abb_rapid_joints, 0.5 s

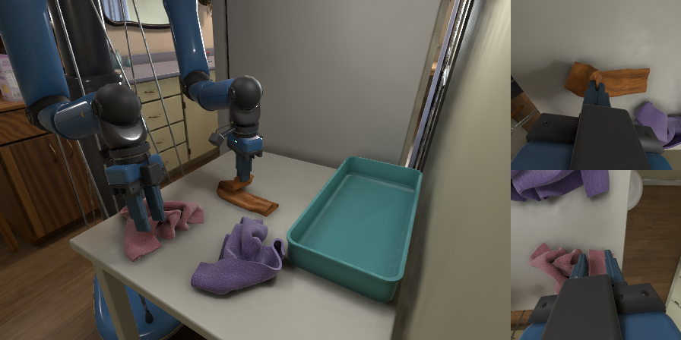R joints 4 -11 119 -3 -95 -15, 410 -252 878, 22 -6 -97, 17 -98 10, 33. L joints -28 12 91 0 -108 93, 445 24 863, -7 4 -100, 91 -41 -8, 5. Torso joints 732. Base. Camera 824 -530 1218, -47 76 -45, 85 53 0
T_ROB_R: MoveAbsJ [4.4,-10.8,118.9,-2.7,-95.1,-15.3], vmax, fine, tool0;
T_ROB_R: g_MoveTo 33.1;
T_ROB_L: MoveAbsJ [-27.7,12.2,91.0,-0.1,-108.0,93.0], vmax, fine, tool0;
T_ROB_L: g_MoveTo 4.7;
Set_torso [731.9];
Set_base [0.0,0.0,0.0];

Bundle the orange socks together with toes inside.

T_ROB_R: MoveAbsJ [4.4,-10.9,119.0,-2.7,-95.1,-15.3], vmax, fine, tool0;
T_ROB_L: MoveAbsJ [-27.2,20.5,72.5,2.1,-104.5,99.4], vmax, fine, tool0;
T_ROB_L: g_MoveTo 4.1;
